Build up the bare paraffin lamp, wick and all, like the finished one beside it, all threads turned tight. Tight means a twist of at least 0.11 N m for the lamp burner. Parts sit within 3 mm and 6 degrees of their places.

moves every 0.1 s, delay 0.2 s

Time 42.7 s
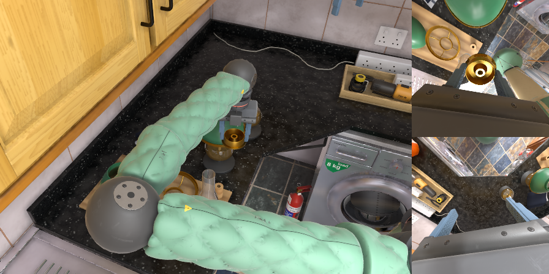C543 R617620530500600500419500441110e740586509 L526682445500600500599500488061e475614332

L519494541501481500500e513487551
L519496543501481500500e514490552
L517498544500481500500e516493554
L516500547500481500500e518494555
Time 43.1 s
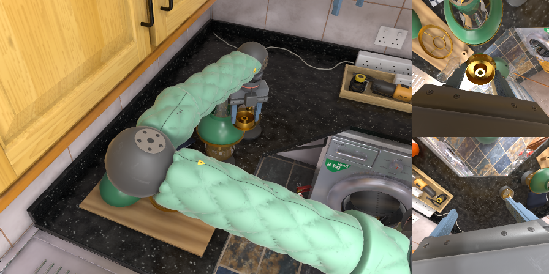C543 R617620530500600500419500441110e740586509 L535679465500600500598500520061e480606352

L514504549501481500500e519498555
L513507550501481500500e520501554
L511510551501481500500
L509513552501481500500
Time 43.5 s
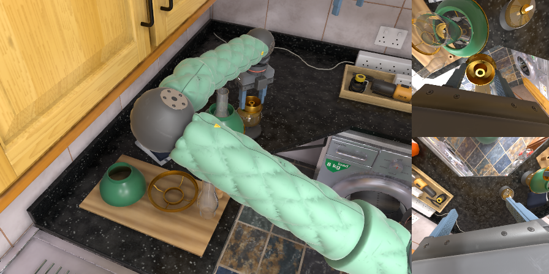C543 R617620530500600500419500441110e740586509 L543680485500600499588500547061e487602373

L507515550501482501500
L506517551501482501500
L505519550501482500500
L503521547501482500500
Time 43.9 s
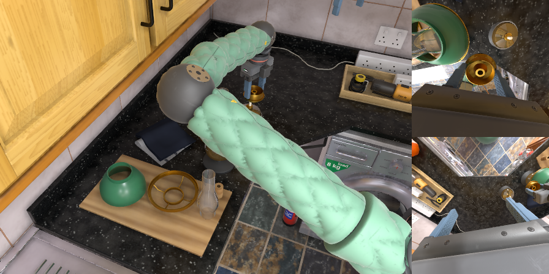C543 R617620530500600500419500441110e740586509 L547686508500600499572501570061e497604394

L502521541501482500500e526520544
L501519533501484500500
L500514519501488501500
L499512507501492501500
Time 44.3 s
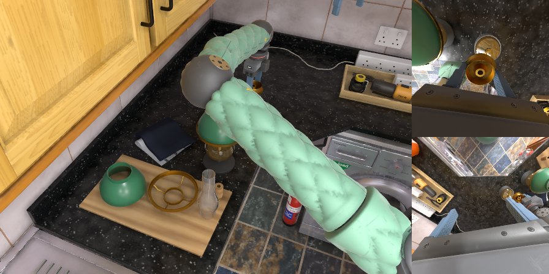C543 R617620530500600500419500441110e740586509 L549696529500600499550501587061e507610412

L499514500501496500500
L499517499
L499513499
hold
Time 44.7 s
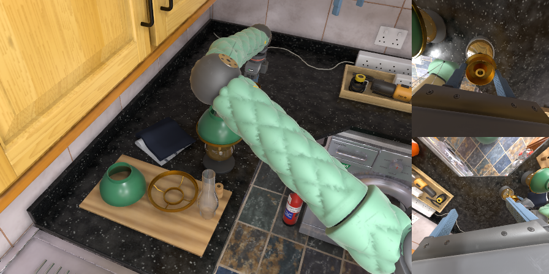C543 R617620530500600500419500441110e740586509 L550703535500600500538500593061e510613418

hold
hold
hold
hold
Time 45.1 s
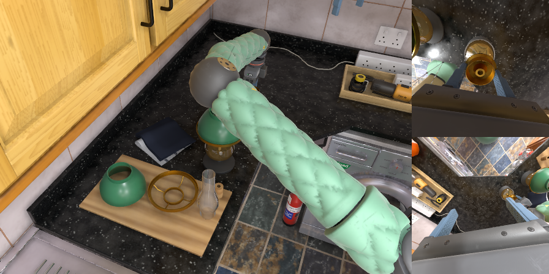C543 R617620530500600500419500441110e740586509 L549707536500600500538500593061e510615419

L499498497
L499498496
L499498496
hold
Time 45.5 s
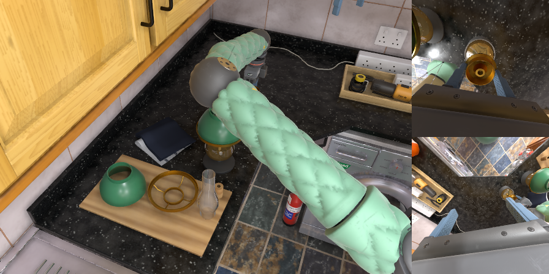C543 R617620530500600500419500441110e740586509 L549707535500600500538500593061e510615418

hold
L500499498
L500500499
L500503499
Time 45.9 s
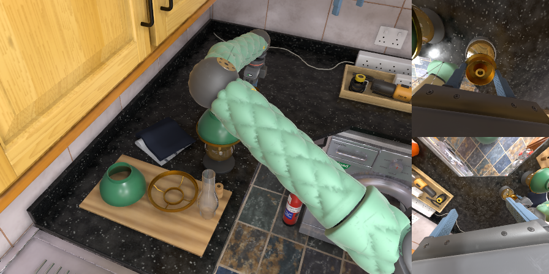C543 R617620530500600500419500441110e740586509 L549707535500600500538500593061e510615418

L500506499
L500509499
L500510499
L500511498
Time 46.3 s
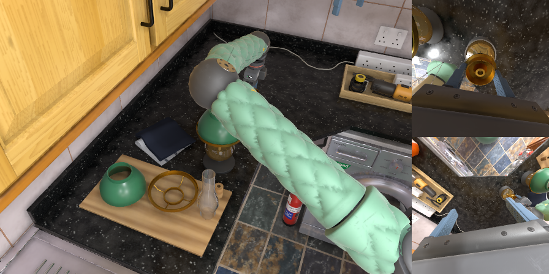C543 R617620530500600500419500441110e740586509 L549709535500600500538500593061e510616418

L500511498
L500511498
L500510498
L500509498
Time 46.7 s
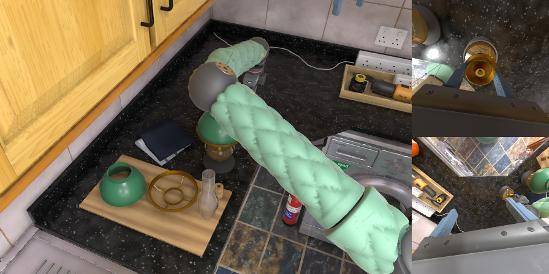C543 R617620530500600500419500441110e740586509 L549715535500600500538500593061e510619419

L500505498
hold
hold
hold
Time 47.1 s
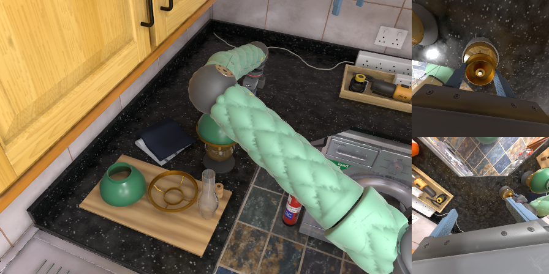C543 R617620530500600500419500441110e740586509 L549718535500600500538500593061e510621420

L500499498500513500506
L500499498500528500500
L500499498500542500500e499517505
L500499497500551500500
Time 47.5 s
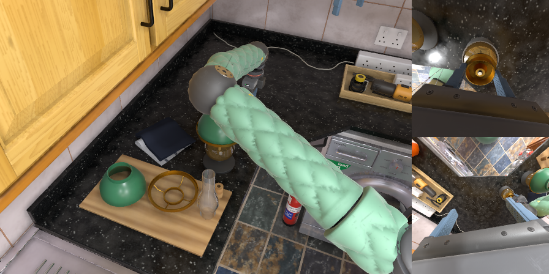C543 R617620530500600500419500441110e740586509 L549718535500600500550500587061e509622420

L500498497500555500500
L500498497500556500500
L500498497499556500500e500520506
L500498497499557500500
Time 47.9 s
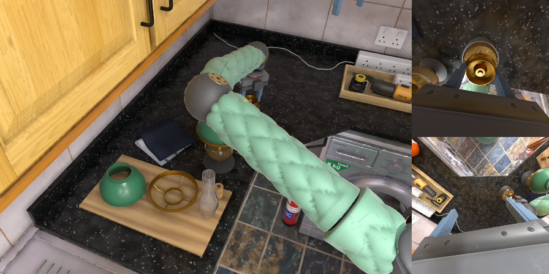C543 R617620530500600500419500441110e740586509 L549718535500600501595500530061e507626419

L500498497500557500500
L500498497500556500500e501517506
L500498497500557500500
L499498497500556500500
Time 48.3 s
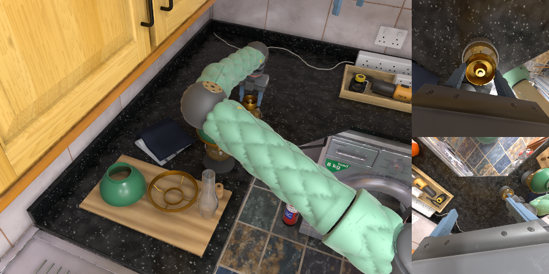C543 R617620530500600500419500441110e740586509 L549718535500600501586500449061e505632419

L499498497500557501500e502515506
L499498497500556501500
L499498497500557501500
L499498497500556500500
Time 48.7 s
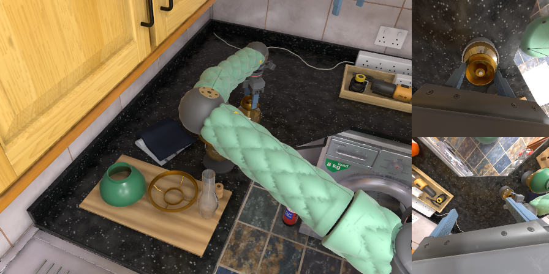C543 R617620530500600500419500441110e740586509 L549719535500600500520500402061e503636418

L499498497500555500500e503512506
L499498497500557500500
L499498498500557501500
L499498498500554501500
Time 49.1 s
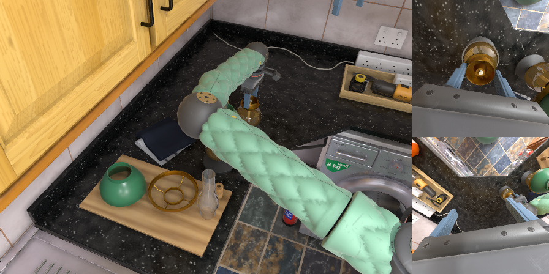C543 R617620530500600500419500441110e740586509 L549719535500600500441500419061e502639418

L499498498499547500500
L499498498499536500511e506507508
L499498498500520501500
L499498498500507501500
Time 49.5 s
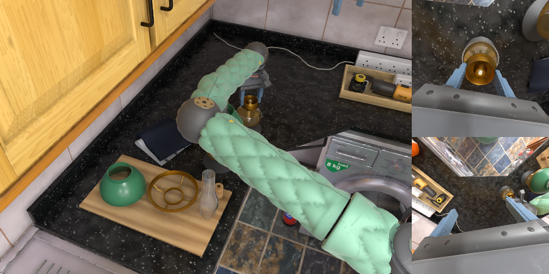C543 R617620530500600500419500441110e740586509 L549719535500600500402500481061e502643418

hold
hold
hold
L500498498500498500500
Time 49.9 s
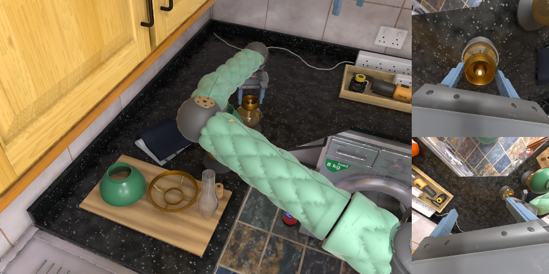C543 R617620530500600500419500441110e740586509 L549719535500600500400500492072e502642418

L500498499500486500500
L500498499500472500500
L500499498500459500500
L500499498501450500500
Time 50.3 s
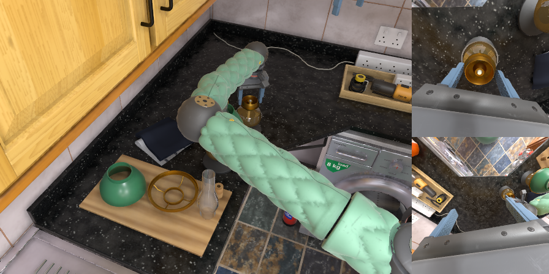C543 R617620530500600500419500441110e740586509 L549718535500600500403500478072e502642418

L500498498501445500500e506500507
L500498498500445500500
L500498498500443500500e507497507
L500498498500444500500
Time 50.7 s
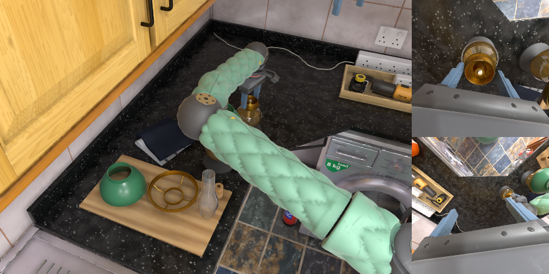C543 R617620530500600500419500441110e740586509 L549719535500600500443500418072e502640418

L500497499501444500500
L500499498501443500500e507497507
L500498498501444500500
L500497499500444500500
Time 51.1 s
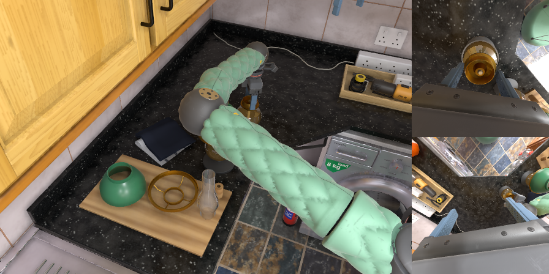C543 R617620530500600500419500441110e740586509 L549719535500600500523500403072e503637418

L500499498500444499500
L500499498501445500500e508496508
L500498499501445500500
L501497499500444500500
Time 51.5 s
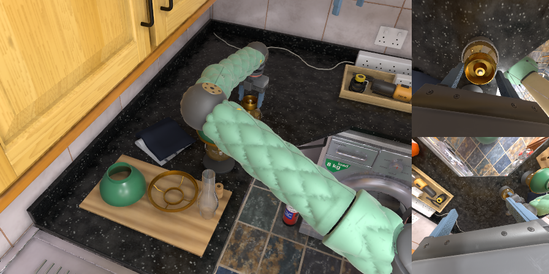C543 R617620530500600500419500441110e740586509 L549719535500600500588500452072e504633419

L500499498500443500500
L500498499500445500500e510495509
L500498499500444500500
L499498498500447500500
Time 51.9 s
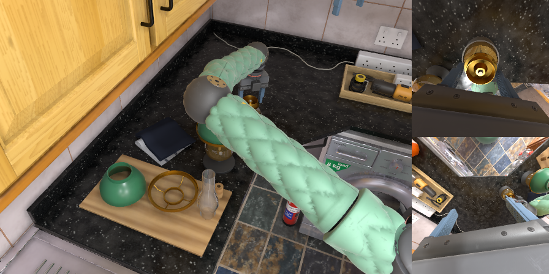C543 R617620530500600500419500441110e740586509 L549719535500600500594500533072e506628419

L499498498501453500500
L499498499501464500500
L500499498500479500500
hold
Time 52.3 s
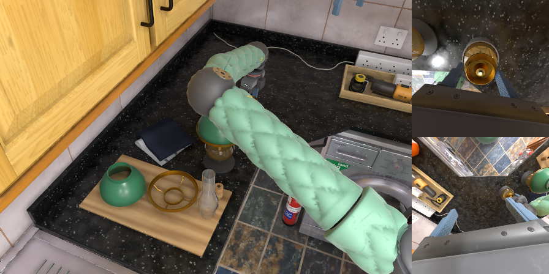C543 R617620530500600500419500441110e740586509 L549718535500600500548500588072e509623420

hold
L500498499500501500486
hold
hold
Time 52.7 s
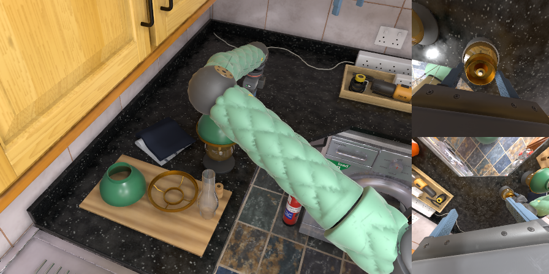C543 R617620530500600500419500441110e740586509 L549719535500600500537500593072e509622420

hold
L500498498500502500500
L500498498500513500497
L500498498500527500500e501514506
L500498498500542500500
